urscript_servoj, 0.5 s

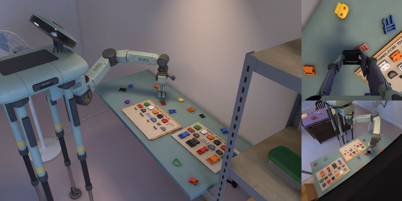R joints -28 107 90 88 74 91 -4, 755 -169 68, 1 0 -100, -84 -54 -1, 47. Torso joints 556. Base. Camera -369 -1257 1042, 57 61 -55, 73 -68 0
servoj([-0.4828, 1.8625, 1.5653, 1.5395, 1.2865, 1.5800, -0.0631])
rq_move(155)
set_torso([0.556])
set_base([0.000, 0.000, 0.0000])

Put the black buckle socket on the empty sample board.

servoj([-0.5538, 1.8277, 1.4665, 1.8049, 1.2920, 1.6047, 0.4847])
rq_move(175)
